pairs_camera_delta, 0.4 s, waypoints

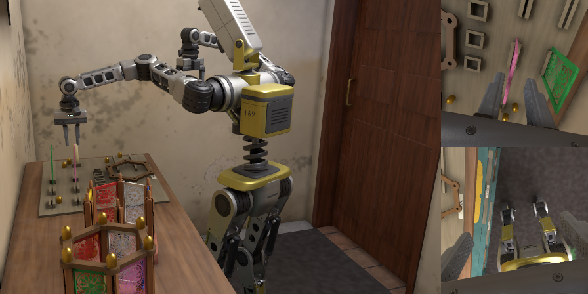R -126 -245 1776, -3 95 30, 72 -19 67, 110. L -546 -19 1589, -3 95 30, -94 7 -33, 26. Base. Camera 633, 3 -95 -30

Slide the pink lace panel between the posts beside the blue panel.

R: position x=+0 y=+0 z=+0 | L: position x=-1 y=+40 z=+13 rotation rx=-0.1 ry=+0.0 rz=+0.0 | base forward=+0 left=+0 turn_left=+0.0
